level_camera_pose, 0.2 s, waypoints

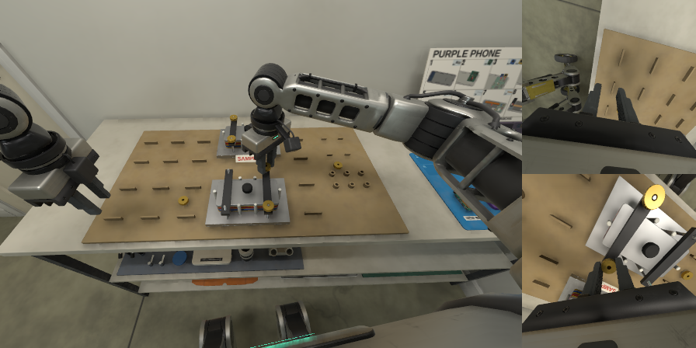R 13 376 346, 0 100 0, -70 0 -72, 24. L -332 341 214, 0 100 0, -3 0 100, 28. Base. Head -10 50. Camera 474, 0 77 64, 100 0 0
R503594336500600500430500428024 L417585304500600500497500600028 B500500500 E500500

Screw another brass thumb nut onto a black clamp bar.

R503595337500600500430500428000
